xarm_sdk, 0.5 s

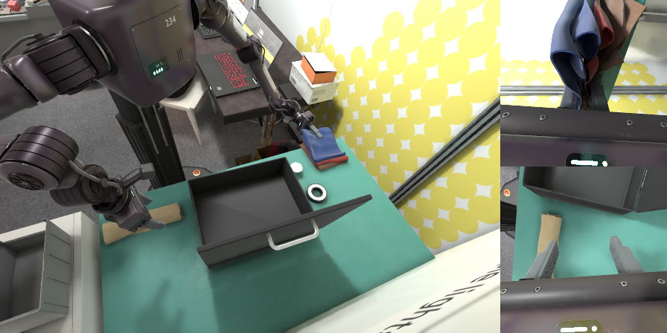R 343 -312 282, 12 32 -94, 94 -34 0, 68. L 535 426 26, 93 -35 -10, -8 6 -99, 11. Base. Camera 655 -407 848, -28 50 -82, 83 56 6
right.set_servo_cartesian([342.8, -312.2, 281.7, 179.8, -19.8, 70.0])
right.set_gripper_position(527)
left.set_servo_cartesian([534.9, 426.2, 25.5, -95.6, 1.5, -110.8])
left.set_gripper_position(85)
base.move(0.0, 0.0, 0.0)

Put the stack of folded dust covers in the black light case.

right.set_servo_cartesian([342.7, -311.7, 281.9, 179.8, -19.7, 70.0])
left.set_servo_cartesian([540.3, 421.5, 54.7, -107.2, 4.3, -111.7])
left.set_gripper_position(2)
